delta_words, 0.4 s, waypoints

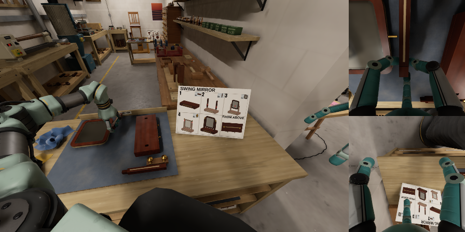R 424 249 195, 0 100 0, -93 0 36, 142, tips 0 -82 147, 71 41 147, -71 41 147. L -357 514 516, -1 100 6, 78 -3 63, 29, tips 0 10 146, 17 -15 145, -31 -18 147. Base. Head 21 40. Camera 603, 0 65 76, 100 0 0

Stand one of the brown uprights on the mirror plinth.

R right 0 tipaway 0i500500500 L left 7 up 66 away 45 tipaway 4 tipleft 1 close 16t500491496i491511495m501501500 B500500500
